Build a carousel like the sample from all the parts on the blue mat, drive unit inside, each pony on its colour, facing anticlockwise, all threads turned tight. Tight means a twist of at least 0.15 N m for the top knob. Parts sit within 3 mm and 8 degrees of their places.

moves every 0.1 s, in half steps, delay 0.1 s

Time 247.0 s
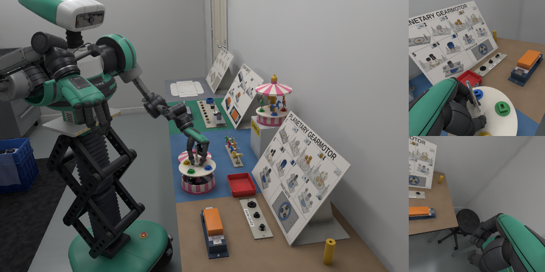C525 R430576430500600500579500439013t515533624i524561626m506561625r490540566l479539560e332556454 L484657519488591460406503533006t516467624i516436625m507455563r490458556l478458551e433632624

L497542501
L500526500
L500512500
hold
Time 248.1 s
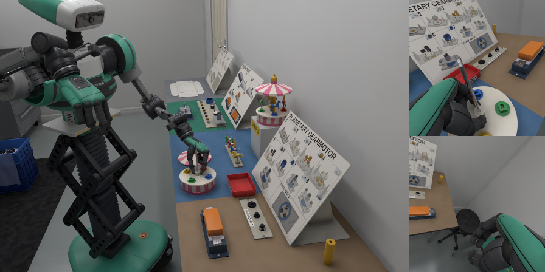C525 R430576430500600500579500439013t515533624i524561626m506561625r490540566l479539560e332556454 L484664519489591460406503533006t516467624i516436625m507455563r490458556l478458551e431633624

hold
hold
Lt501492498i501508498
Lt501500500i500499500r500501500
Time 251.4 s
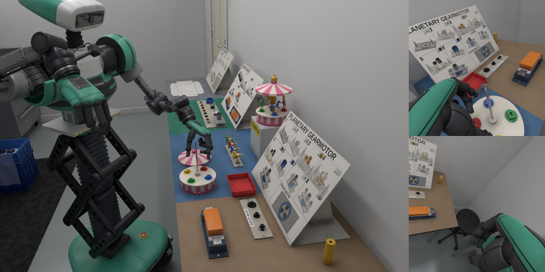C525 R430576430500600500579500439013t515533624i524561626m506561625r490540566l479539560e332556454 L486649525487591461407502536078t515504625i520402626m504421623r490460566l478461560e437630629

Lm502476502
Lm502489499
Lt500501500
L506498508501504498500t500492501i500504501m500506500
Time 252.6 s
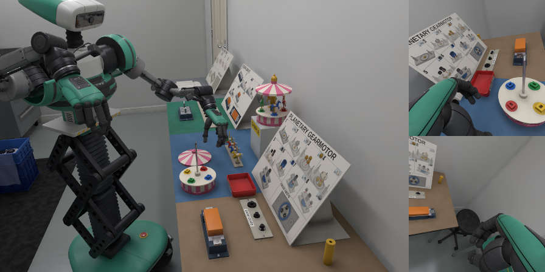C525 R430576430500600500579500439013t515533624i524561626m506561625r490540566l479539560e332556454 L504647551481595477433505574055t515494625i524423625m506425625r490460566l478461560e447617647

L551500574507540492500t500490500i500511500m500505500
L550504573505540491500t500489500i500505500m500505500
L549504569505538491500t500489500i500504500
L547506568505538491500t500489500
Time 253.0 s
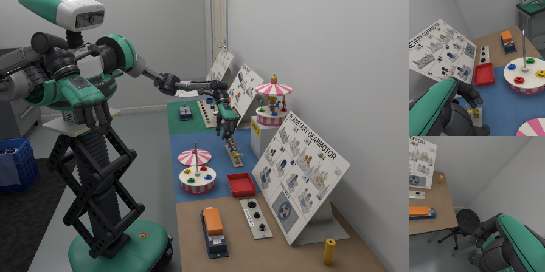C525 R430576430500600500579500439013t515533624i524561626m506561625r490540566l479539560e332556454 L514647566481597486457505590033t515480625i524432625m506433625r490460566l478461560e451611649

L546508566503540491500t500498499i500503499m500502499r500500499l501500499
L541510560503538491500t499500500i500501500m501500500l501500500
L533508547503532492500t500499500
L525506533502522494500t501492499i500502500m500502500l500500499
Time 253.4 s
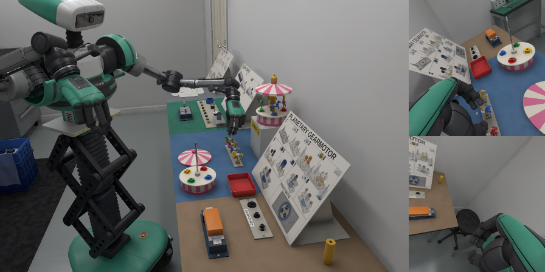C525 R430576430500600500579500439013t515533624i524561626m506561625r490540566l479539560e332556454 L523649579484598492481506598028t515477624i524434625m507434625r490460566l479461560e456607646

L513502519501512496500t500499500i500499500m499500500l500499500
Lt500499500m500499500
Lt500500501r500500501l500500501
Lm500499500
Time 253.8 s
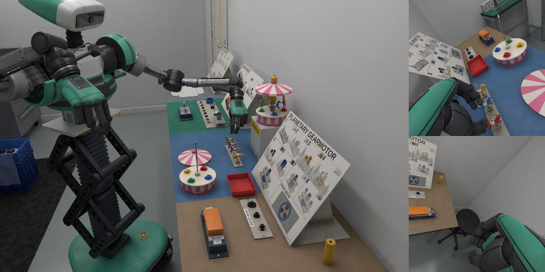C525 R430576430500600500579500439013t515533624i524561626m506561625r490540566l479539560e332556454 L525650581486599493487505599025t515474624i524433625m507434625r490460566l479461560e457606645

L499508502t500499500
L495528503
L493550502
L496564501
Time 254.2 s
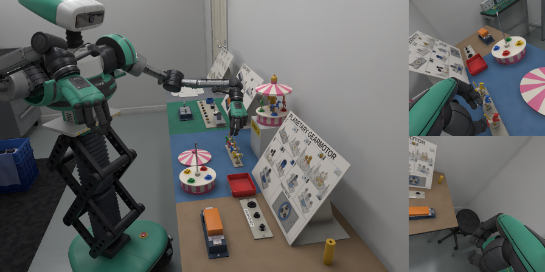C525 R430576430500600500579500439013t515533624i524561626m506561625r490540566l479539560e332556454 L524655581485599493487505599024t515473624i524433625m506434625r490460566l479461560e456608644

L500564500
L499554502
L500538500
L500518500
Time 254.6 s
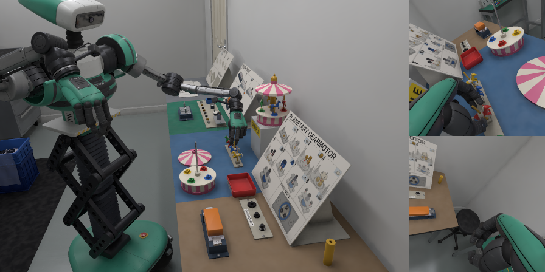C525 R430576430500600500579500439013t515533624i524561626m506561625r490540566l479539560e332556454 L524666582485599493487505599024t515473624i524433625m506434625r490460566l479461560e455610641

L500506500
hold
hold
L500498500t500496500i500504500m500504500
Lt500495500i500505500m500505500
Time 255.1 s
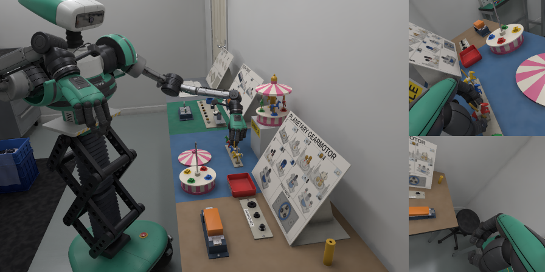C525 R430576430500600500579500439013t515533624i524561626m506561625r490540566l479539560e332556454 L524667581486599493487505599023t515472624i524434625m506434625r490460566l479461560e455611641

Li500505500
Lt500496500i500505500m500505500
Lt499496500i500505500m500505500
Lt499496500i500505500m500505500
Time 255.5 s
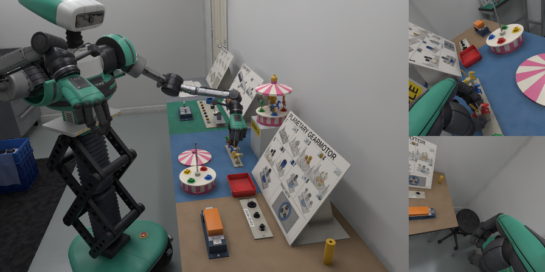C525 R430576430500600500579500439013t515533624i524561626m506561625r490540566l479539560e332556454 L524667581486599493487505599012t515467625i524440626m506440625r490460566l479461560e455611641

Lt500499500i500501500m500501500
Lt501493498i499502499m500502499r500500499l500500499
Lt502487495i499505497m500504497r500500497l501500497
Lt502485495i499507498m500506497
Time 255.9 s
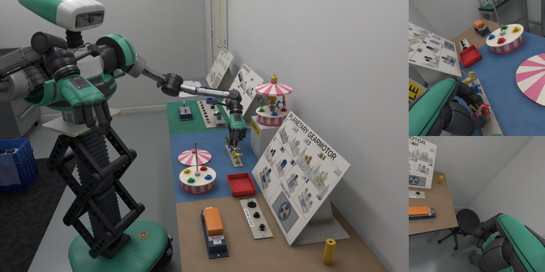C525 R430576430500600500579500439013t515533624i524561626m506561625r490540566l479539560e332556454 L524667582486599493487505599010t515466624i524441625m506441625r490460565l479461559e455610641

Li499507498r500500497l501500497
Lt501487496i498508498m499507497r500500497l501500497
hold
Lr500500497l500500498
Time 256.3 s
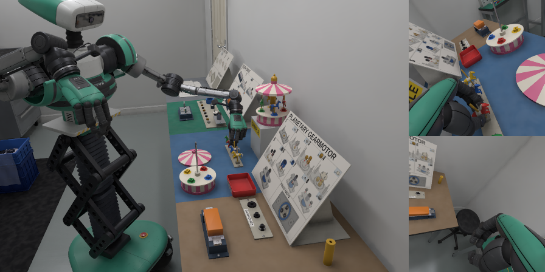C525 R430576430500600500579500439013t515533624i524561626m506561625r490540566l479539560e332556454 L524667581486599493487505599009t515465624i524441626m506441625r491460561l480461555e455611641

Lr499500497l500500498
L500496500
L500482500r500499498l500499498
L496466499
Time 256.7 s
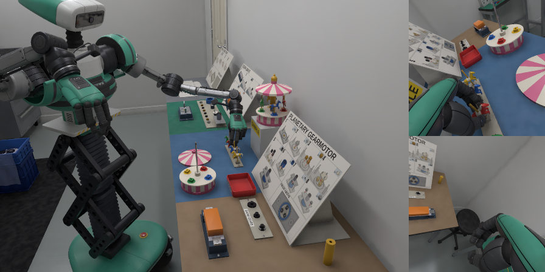C525 R430576430500600500579500439013t515533624i524561626m506561625r490540566l479539560e332556454 L524666581485599493487505599009t515466624i523441626m506442625r490460559l479461553e455610641

L486448491500504500500
L471438480500508500500r499499499l500499499
L451434463500514500500
L436440445502518501500
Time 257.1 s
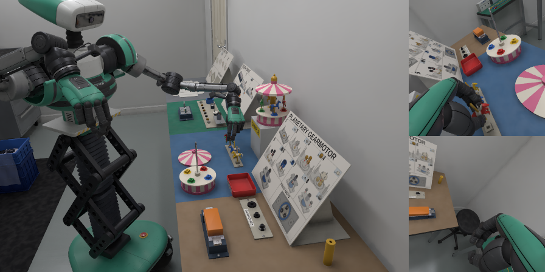C525 R430576430500600500579500439013t515533624i524561626m506561625r490540566l479539560e332556454 L518654577486599494492505600009t515466624i523441626m506442625r490459557l479459552e454609645

L430456424501522503500r500499499l500499499
L433474410499522502500
L437486403499524502500
L442494403500526500500
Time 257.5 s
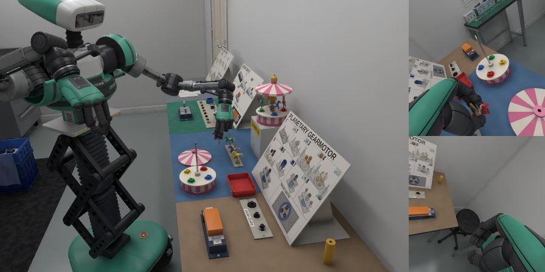C525 R430576430500600500579500439013t515533624i524561626m506561625r490540566l479539560e332556454 L504647560484599497508505600009t515466624i523441626m506442625r490458556l478458551e455611640

L450500403500530500500
L454506403500534500500
L458510404499538502500
L462512410498538499500
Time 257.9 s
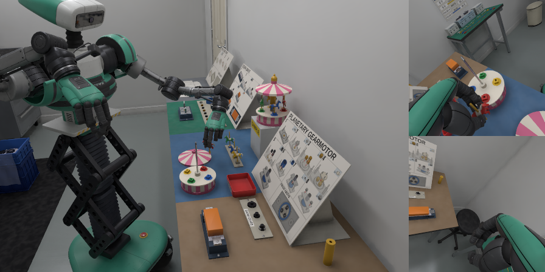C525 R430576430500600500579500439013t515533624i524561626m506561625r490540566l479539560e332556454 L494648541484599501531504595009t515466624i523441626m506442625r490458556l478458551e457611623

L470510425498532499500
L478506446500522500500
L487502475500510500500
L496500494
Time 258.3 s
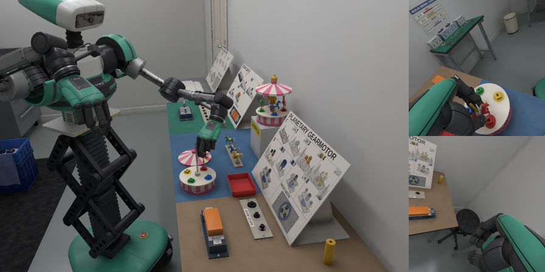C525 R430576430500600500579500439013t515533624i524561626m506561625r490540566l479539560e332556454 L490650529484599503547505588009t515466624i523441626m506442625r490458556l478458551e458608610

hold
hold
hold
hold
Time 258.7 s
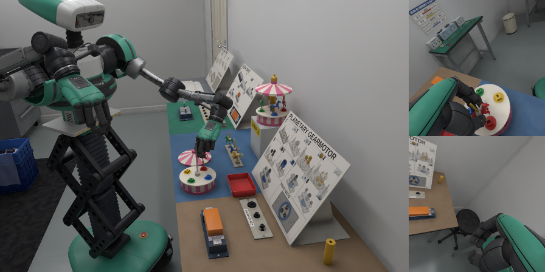C525 R430576430500600500579500439013t515533624i524561626m506561625r490540566l479539560e332556455 L490650529484599503547505588009t515466624i523441626m506442625r490458556l478458551e458608610

L500500500
L502502501499502502500
L502504501501502504500
L503504499
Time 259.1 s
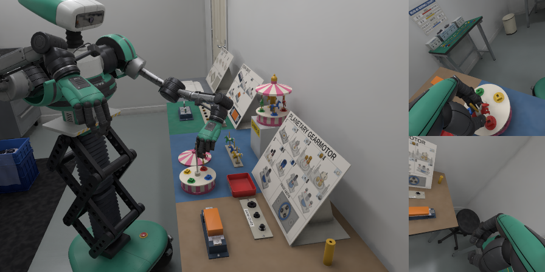C525 R430576430500600500579500439013t515533624i524561626m506561625r490540566l479539560e332556454 L490651529483598503547506588009t515466624i523441626m506442625r490458556l478458551e458607609

L503506499501502503500
L502504501501502503500
L502504501501502503500
L502504501501500503500
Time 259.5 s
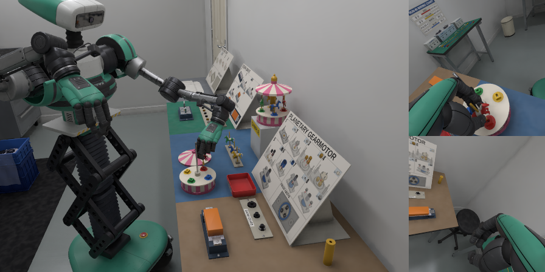C525 R430576430500600500579500439013t515533624i524561626m506561625r490540566l479539560e332556454 L490652529481598504548506587009t515466624i523441626m506442625r490458556l478458551e458606607

L500506500501500504500
L500504500501502504500
L500504500501502503500
L502506501501502503500
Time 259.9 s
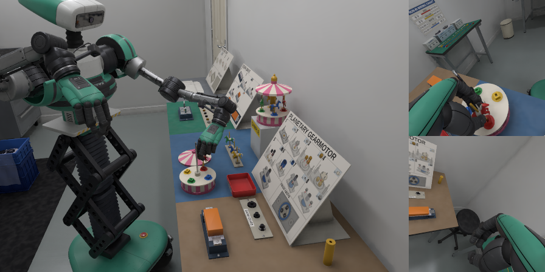C525 R430576430500600500579500439013t515533624i524561626m506561625r490540566l479539560e332556454 L490653529478597505549506587009t515466624i523441626m506442625r490458556l478458551e458606606

L502508501
L500508500
L500510500
L500512500
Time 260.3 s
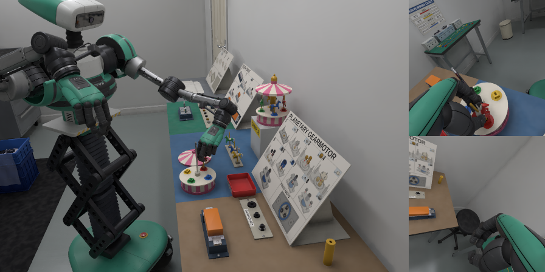C525 R430576430500600500579500439013t515533624i524561626m506561625r490540566l479539560e332556454 L490655529477597505549506587009t515466624i523441626m506442625r490458556l478458551e458605604

L500510500
L500510500
hold
L500502500
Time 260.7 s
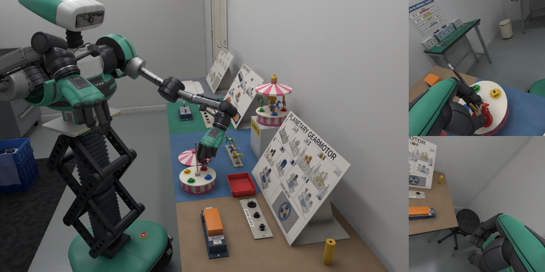C525 R430576430500600500579500439013t515533624i524561626m506561625r490540566l479539560e332556454 L491657529477597505549506587009t515466624i523441626m506442625r490458556l478458551e458605604

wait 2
Lt500491498i499505498m500504499r500499500
Lt500498500i500501500m500501500r500499500
Lt500501500i500499500m500499500r500501500
Li500498500m500498499r500501500
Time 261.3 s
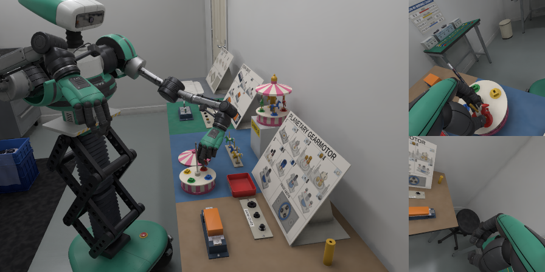C525 R430576430500600500579500439013t515533624i524561626m506561625r490540566l479539560e332556454 L491657529477597505549506587011t515467625i523441626m506441625r490457556l478458551e458605604

Lt500502500i500498500
Lt500502500i500497500m500497500
Lt500504500i500496500m500496501
Lt500502500i500496500r500501502l500501501
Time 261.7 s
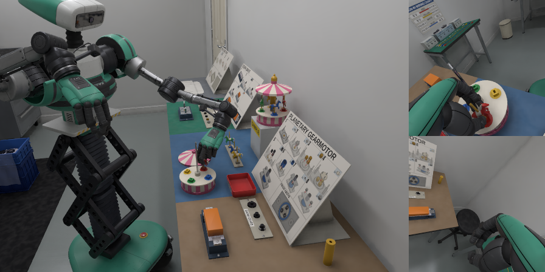C525 R430576430500600500579500439013t515533624i524561626m506561625r490540566l479539560e332556454 L491657529478597505549506587016t515469625i523438626m506438625r490458556l478458551e458605604

Lt500502500m500498500r500501506l501502505
Li500499500l500501504
Ll500501503
Lr500500502l500500502
